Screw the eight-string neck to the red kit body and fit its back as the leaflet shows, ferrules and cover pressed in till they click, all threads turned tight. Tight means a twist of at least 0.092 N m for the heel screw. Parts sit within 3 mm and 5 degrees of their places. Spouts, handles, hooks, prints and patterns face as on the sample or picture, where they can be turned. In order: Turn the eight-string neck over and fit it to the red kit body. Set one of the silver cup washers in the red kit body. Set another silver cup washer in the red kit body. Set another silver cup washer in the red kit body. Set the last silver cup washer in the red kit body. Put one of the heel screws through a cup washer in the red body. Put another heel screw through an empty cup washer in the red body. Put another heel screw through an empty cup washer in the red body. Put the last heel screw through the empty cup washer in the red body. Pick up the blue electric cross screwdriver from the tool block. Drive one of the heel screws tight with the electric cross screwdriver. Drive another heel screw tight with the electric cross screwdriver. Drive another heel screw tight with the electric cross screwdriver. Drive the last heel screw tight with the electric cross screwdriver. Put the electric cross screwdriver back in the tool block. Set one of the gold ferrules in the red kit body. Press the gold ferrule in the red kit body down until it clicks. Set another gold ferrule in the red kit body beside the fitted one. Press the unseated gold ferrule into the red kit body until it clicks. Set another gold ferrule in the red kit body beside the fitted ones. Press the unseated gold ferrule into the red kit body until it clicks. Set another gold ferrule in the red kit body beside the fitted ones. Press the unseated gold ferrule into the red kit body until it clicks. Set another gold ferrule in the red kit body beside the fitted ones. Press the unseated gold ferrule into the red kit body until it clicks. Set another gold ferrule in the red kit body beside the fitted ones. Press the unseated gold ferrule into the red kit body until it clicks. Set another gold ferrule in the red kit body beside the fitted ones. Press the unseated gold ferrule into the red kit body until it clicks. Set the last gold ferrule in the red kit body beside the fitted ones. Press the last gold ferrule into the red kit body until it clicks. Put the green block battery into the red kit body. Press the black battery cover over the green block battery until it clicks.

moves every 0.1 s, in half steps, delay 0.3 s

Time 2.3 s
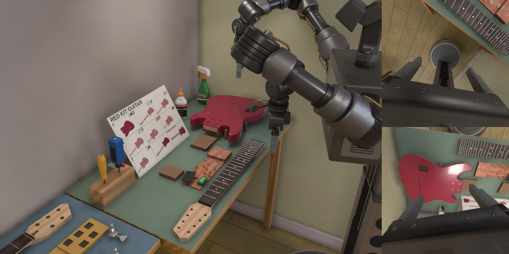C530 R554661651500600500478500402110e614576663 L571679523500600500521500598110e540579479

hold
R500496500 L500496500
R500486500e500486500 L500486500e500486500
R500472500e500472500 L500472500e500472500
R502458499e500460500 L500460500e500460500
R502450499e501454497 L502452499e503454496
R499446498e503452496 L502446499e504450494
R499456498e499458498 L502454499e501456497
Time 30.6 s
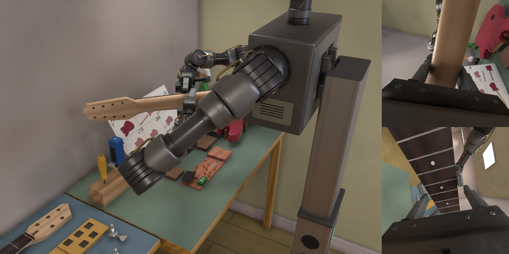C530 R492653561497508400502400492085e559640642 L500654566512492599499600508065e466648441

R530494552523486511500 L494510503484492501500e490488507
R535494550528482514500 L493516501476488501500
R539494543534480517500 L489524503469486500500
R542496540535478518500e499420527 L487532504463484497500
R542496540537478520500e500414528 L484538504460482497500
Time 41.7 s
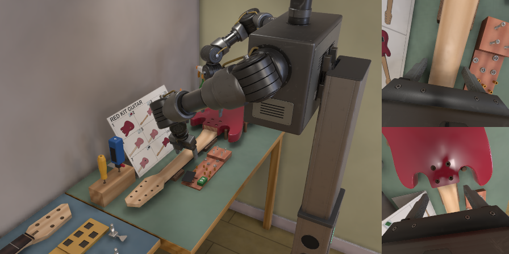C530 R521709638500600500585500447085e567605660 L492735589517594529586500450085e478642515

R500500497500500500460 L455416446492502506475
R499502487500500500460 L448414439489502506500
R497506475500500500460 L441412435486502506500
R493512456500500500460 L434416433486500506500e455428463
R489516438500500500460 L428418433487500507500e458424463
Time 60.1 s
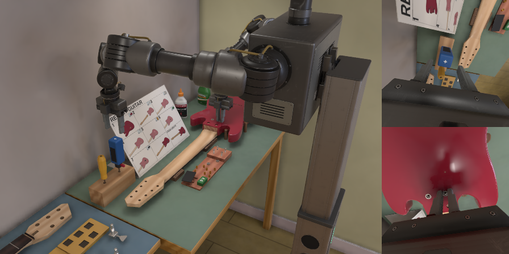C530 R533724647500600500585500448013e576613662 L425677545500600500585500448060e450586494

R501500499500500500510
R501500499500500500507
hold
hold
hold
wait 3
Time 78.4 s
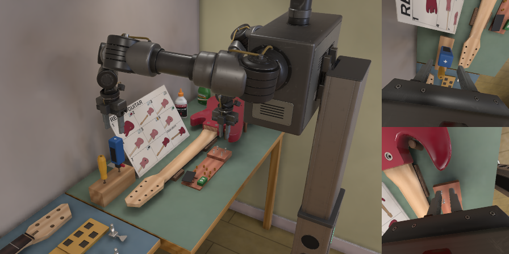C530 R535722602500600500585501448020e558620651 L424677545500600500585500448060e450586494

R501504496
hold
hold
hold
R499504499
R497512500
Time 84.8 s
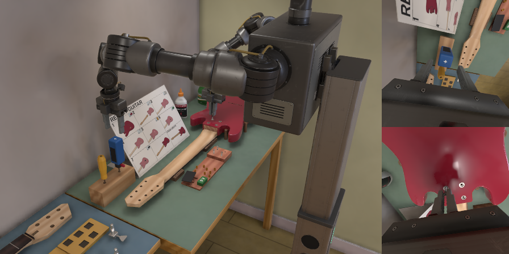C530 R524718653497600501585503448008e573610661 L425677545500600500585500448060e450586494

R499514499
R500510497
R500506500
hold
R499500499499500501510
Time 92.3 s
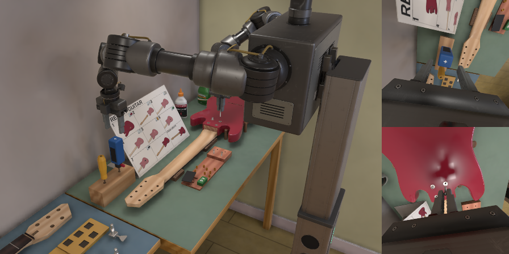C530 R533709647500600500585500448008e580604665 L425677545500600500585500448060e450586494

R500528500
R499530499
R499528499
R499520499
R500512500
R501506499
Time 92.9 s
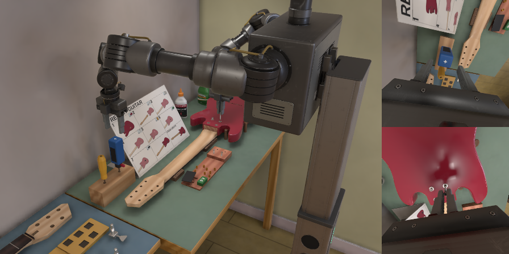C530 R533714647500600500585500448008e579607664 L425677546500600500585500448060e450586494

R500502500
hold
R500500500
hold
hold
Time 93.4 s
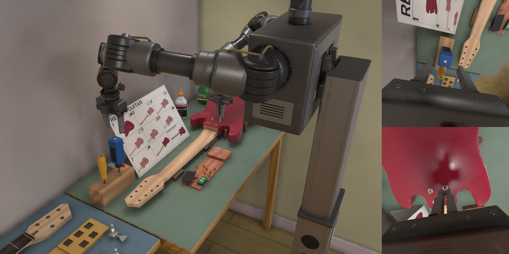C530 R533717647500600500585500448008e578609663 L425677546500600500585500448060e450586494

R500504500
R500508500
R500514500
R500520500
R501520499
R501516499
R500510500
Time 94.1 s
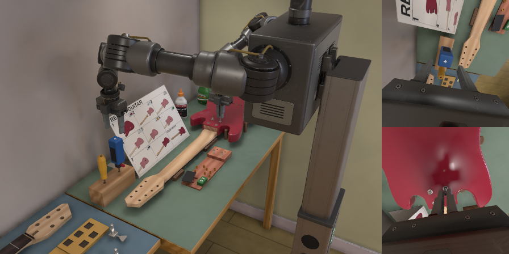C530 R533718647500600500585500448008e578611663 L425677545500600500585500448060e450586494

R500506500
hold
R499500499500500500510
R500500500500500500508
hold
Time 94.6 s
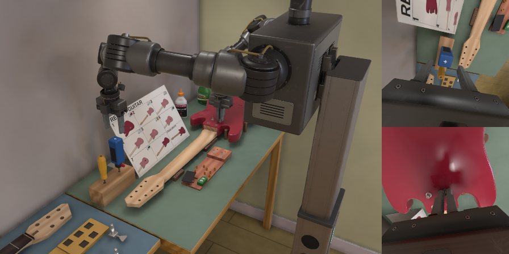C530 R533722647500600500585500448008e577613662 L425677546500600500585500448060e450586494

hold
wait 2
R500496500
R500492497
R499488493
R497486486500502500500
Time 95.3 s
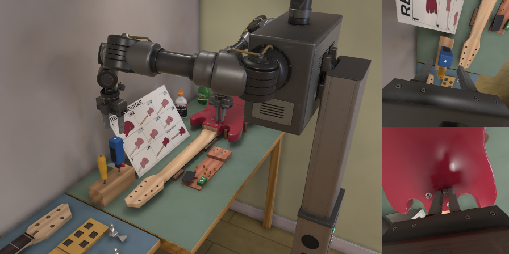C530 R533722647500600500585500448016e577613662 L425677546500600500585500448060e450586494

R496484470500506500500
R493484450500510500503
R489488426500514500500e469502489
R487492408500516500500e456510482
R483498390499520499500e441518472
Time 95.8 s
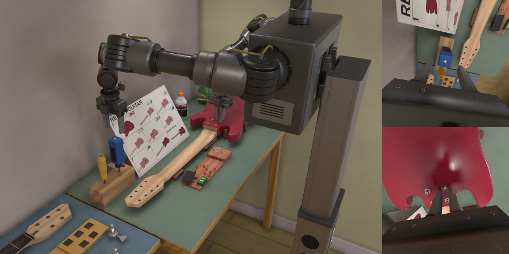C530 R533719644500600500584500446016e577612662 L425677546500600500585500448060e450586494

R483504381499522499500
R483512384500522500500
R486520392500522500500
R489524412500520500500
R490524431500516500500
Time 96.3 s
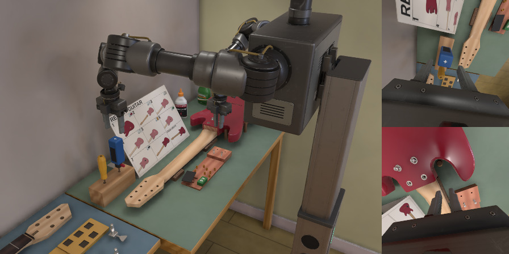C530 R529718619500600500575500433019e564616656 L425677545500600500585500448060e450586494

R494522455500510500500
R496518470499506499500
R499510487
hold
hold
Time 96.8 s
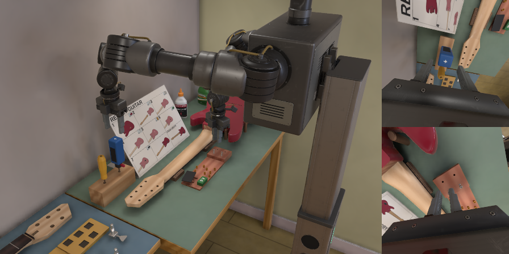C530 R526724598500600500563500423019e552626645 L425677545500600500585500448060e450586494

hold
R497506497
R492512494
R489520491
R487524490e490512484
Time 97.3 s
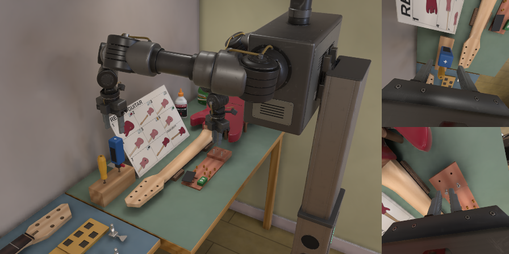C530 R526725596501600500562499422019e551627644 L425677546500600500585500448060e450586494

R490526493e492512486
R493524496e496512490
R497518497e500510494
R500510497
R500504500
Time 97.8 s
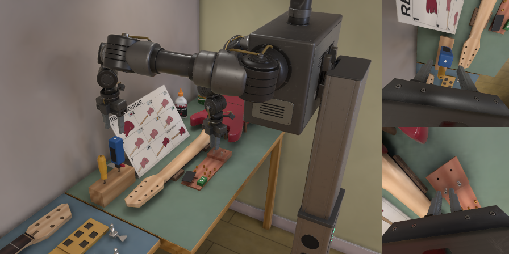C530 R523730595501600500563499422019e549630640 L424677545500600500585500448060e450586494

hold
hold
R500500500501500501481
hold
hold
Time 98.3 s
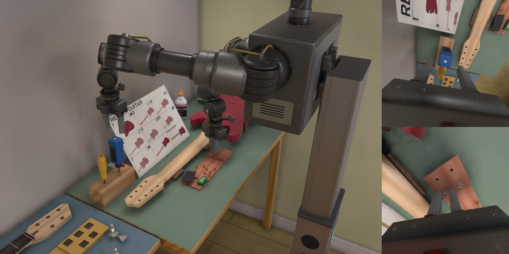C530 R523733594501600500563499422019e549631639 L425677545500600500585500448060e450586494

hold
hold
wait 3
R500490500
R500482500
R500468500
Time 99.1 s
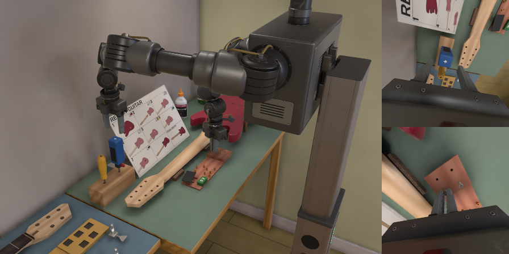C530 R523733594500600500563500422007e549632639 L425677545500600500585500448060e450586494

R500456500
R500442506
R499434513499498499500
R500434528499494499500
R497440545500490500500e514444534
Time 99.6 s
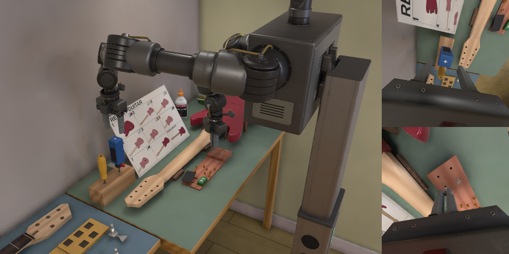C530 R522725594500600500563500422007e549628641 L425677545500600500585500448060e450586494

R496454566500486500500e528448540
R493464583500482500500e539452543
R490478603500480500500
R490490615500478500500
R490498615500478500500
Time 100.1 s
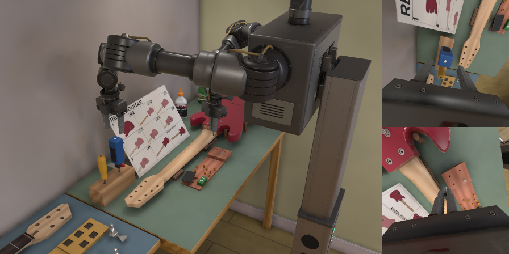C530 R522711606500600500569500427007e552615649 L425677545500600500585500448060e450586494

R491500607500478500500
R493500589501482501500
R494498571501486501500
R496498549501490501500
R496500533500494500500
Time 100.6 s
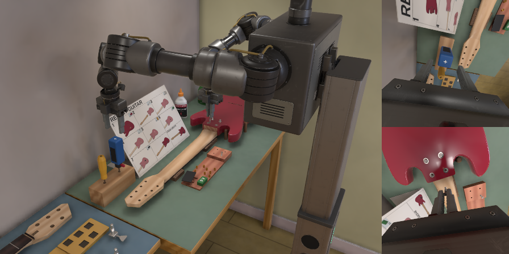C530 R519709634500600499581499442007e564608658 L425677546500600500585500448060e450586494

R499500516501496499500
hold
hold
hold
R500500500
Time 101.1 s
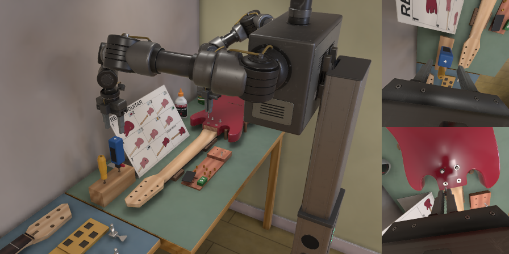C530 R518708644500600500585500448007e567607660 L425677546500600500585500448060e450586494

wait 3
R501506499
R501512499
R501522499e493506496
R500528500
R497526500
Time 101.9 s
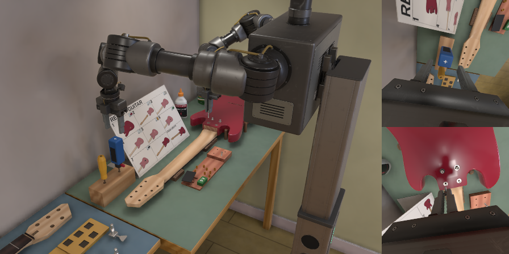C530 R518709644500600500585500448007e567607660 L425677546500600500585500448060e450586494

R500522500
R500516500
R501512499
R500508500
hold
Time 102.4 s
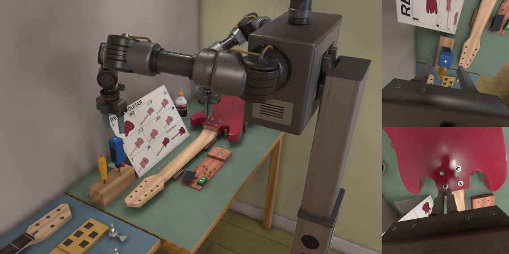C530 R518715644500600500585500448007e565610658 L425677546500600500585500448060e450586494

R500502500
hold
hold
hold
hold
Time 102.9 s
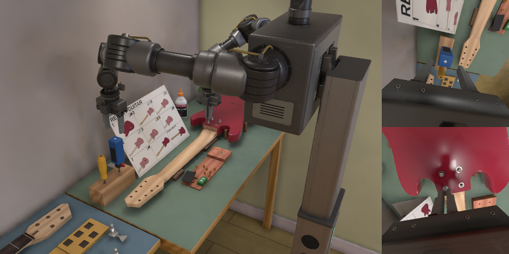C530 R518717644500600500585500448007e565611658 L425677545500600500585500448060e450586494

R499502499
R499508499
R500516500
R501520501
R501520499
R501516499
R500510500
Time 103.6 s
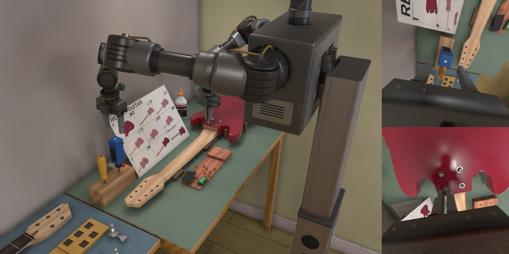C530 R518720644500600500585500448007e565612657 L425677545500600500585500448060e450586494

R500506500
hold
R500500500500500500510
R500498500500500500508
hold
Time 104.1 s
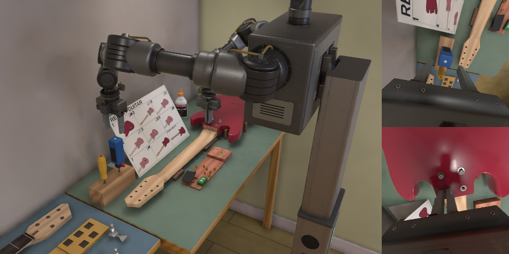C530 R518723644500600500585500448007e564615656 L425677545500600500585500448060e450586494

hold
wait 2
R500498500
R501492499
R503486492
R504484484500502500500
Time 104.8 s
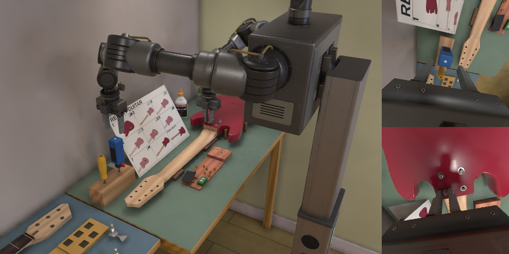C530 R518723644500600500585500448015e564615656 L425677545500600500585500448060e450586494

R510484467500506500500
R516484448500510500503
R524486422500514500500
R530490402500518500500
R536498386500522500500e479518484
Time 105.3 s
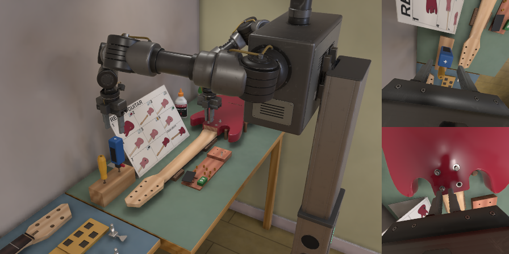C530 R519720640500600500584500446015e565614657 L425677546500600500585500448060e450586494

R537504378500522500500e466526474
R536512380499522499500e460538466
R531522393499522499500e460546460
R529526410499518499500e463542460
R523524429500514500500
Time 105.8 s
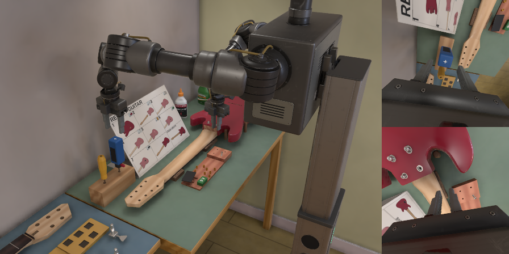C530 R527718615500600501574501433018e561617654 L425677546500600500585500448060e450586494

R516522451500510500500
R509518469500508500500
R506512486
R501504496
R500500500
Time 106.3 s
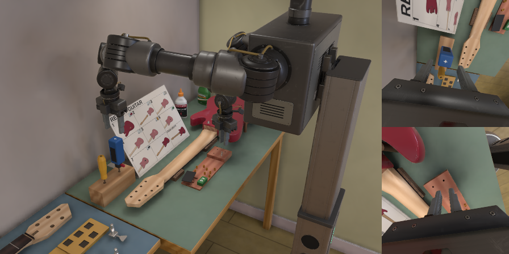C530 R533724593500600500564500423018e553628644 L425677545500600500585500448060e450586494

hold
hold
R497504497
R493512496
R489520491
R487526490
